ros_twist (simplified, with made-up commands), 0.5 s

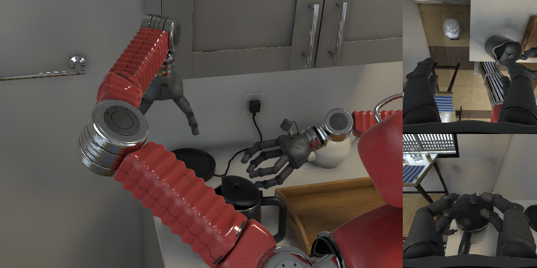R 495 128 272, -3 89 -45, 100 3 0, 43, tips 18 -30 147, 18 29 146, -18 29 146, -18 -29 146. L 521 349 405, 0 0 -100, 0 -100 0, 126, tips 18 74 147, 18 -74 147, -18 -74 147, -18 74 147. Camera -551 519 1094, 82 -20 -54, -22 -97 2

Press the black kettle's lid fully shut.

right_twist: {linear: {x: 0.018, y: 0.084, z: -0.051}, angular: {x: -0.16, y: -0.01, z: -0.01}}
right_gripper: {position: 0.043}
right_thumb: {thumb_x: 0.000, thumb_y: 0.000, thumb_z: 0.000}
right_index: {index_x: 0.000, index_y: 0.000, index_z: 0.000}
right_middle: {middle_x: 0.000, middle_y: 0.000, middle_z: 0.000}
right_ring: {ring_x: 0.000, ring_y: 0.000, ring_z: 0.000}
left_twist: {linear: {x: 0.000, y: 0.000, z: 0.000}, angular: {x: 0.00, y: 0.00, z: 0.00}}
left_gripper: {position: 0.126}
left_thumb: {thumb_x: 0.000, thumb_y: 0.000, thumb_z: 0.000}
left_index: {index_x: 0.000, index_y: 0.000, index_z: 0.000}
left_middle: {middle_x: 0.000, middle_y: 0.000, middle_z: 0.000}
left_ring: {ring_x: 0.000, ring_y: 0.000, ring_z: 0.000}
